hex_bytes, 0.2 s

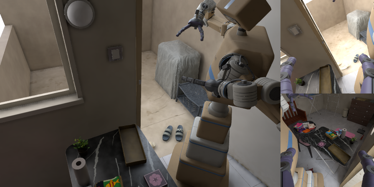R 298 423 1128, -43 46 -78, -87 2 49, 126, tips 0 -74 146, 0 74 147. L 251 449 677, -31 39 87, 93 34 17, 126, tips 0 75 146, 0 -74 147. Camera 1742, 1 60 80, 100 -1 0

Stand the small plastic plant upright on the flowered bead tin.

7C180681D8008008000008008008008008008007B2818825800800800000800800800800800800
